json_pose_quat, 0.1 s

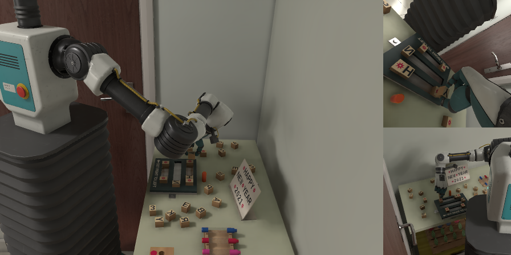R 324 -372 894, 25 10 -96, -37 93 0, 12, tips 15 28 124, 15 64 125, 6 45 63, -10 43 56, -22 42 51. Base. Camera -671 -852 1583, 80 39 -46, 45 -89 2
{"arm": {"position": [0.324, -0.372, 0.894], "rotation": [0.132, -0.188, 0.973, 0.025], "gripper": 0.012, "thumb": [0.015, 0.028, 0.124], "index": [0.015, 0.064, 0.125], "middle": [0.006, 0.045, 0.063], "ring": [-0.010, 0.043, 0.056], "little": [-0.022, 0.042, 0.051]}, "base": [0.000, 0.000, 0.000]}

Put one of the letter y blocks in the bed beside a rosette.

{"arm": {"position": [0.306, -0.377, 0.886], "rotation": [0.133, -0.218, 0.966, 0.029], "gripper": 0.000, "thumb": [0.016, 0.040, 0.121], "index": [0.017, 0.051, 0.121], "ring": [-0.011, 0.043, 0.056]}}
